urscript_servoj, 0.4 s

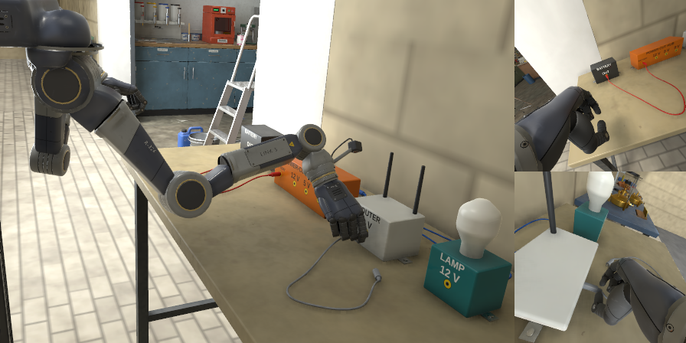R joints 17 48 -23 57 -22 -90 99, 637 -379 29, 31 -4 -95, -9 -100 1, 4, tips 18 32 107, 18 61 108, 6 42 71, -10 41 63, -21 38 58. L joints 95 16 -28 132 67 -112 -11, 310 329 153, 22 -33 -92, -97 -9 -21, 5, tips 18 -32 106, 18 -62 108, 6 -43 74, -10 -40 66, -21 -39 59. Torso joints 590. Base. Camera -1 -1150 499, 43 85 -32, 90 -43 7
servoj([0.2909, 0.8435, -0.4031, 0.9963, -0.3877, -1.5786, 1.7360]) # right
rq_move(244) # right
set_thumb([0.018, 0.032, 0.107]) # right
set_index([0.018, 0.061, 0.108]) # right
set_middle([0.006, 0.042, 0.071]) # right
set_ring([-0.010, 0.041, 0.063]) # right
set_little([-0.021, 0.038, 0.058]) # right
servoj([1.6581, 0.2731, -0.4842, 2.3057, 1.1755, -1.9467, -0.1859]) # left
rq_move(242) # left
set_thumb([0.018, -0.032, 0.106]) # left
set_index([0.018, -0.062, 0.108]) # left
set_middle([0.006, -0.043, 0.074]) # left
set_ring([-0.010, -0.040, 0.066]) # left
set_little([-0.021, -0.039, 0.059]) # left
set_torso([0.590])
set_base([0.000, 0.000, 0.0000])

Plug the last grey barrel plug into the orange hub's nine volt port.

servoj([0.3092, 0.8277, -0.3990, 1.1114, -0.3923, -1.6592, 1.6842]) # right
rq_move(241) # right
set_thumb([0.017, 0.031, 0.106]) # right
set_index([0.018, 0.062, 0.108]) # right
set_middle([0.006, 0.043, 0.073]) # right
set_ring([-0.010, 0.040, 0.065]) # right
set_little([-0.021, 0.038, 0.059]) # right
rq_move(241) # left
set_little([-0.021, -0.039, 0.060]) # left
